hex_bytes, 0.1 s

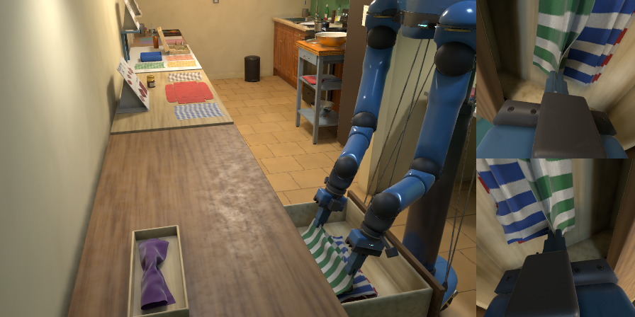R 266 794 1160, -36 93 -8, -91 -37 -19, 3. L 316 795 920, -36 93 -7, 91 36 19, 3. Base. Camera 1540, -1 42 91, 100 2 0

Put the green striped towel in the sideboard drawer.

80177A83081D7FF800FFF7FE8878387E7802800FFF800800800
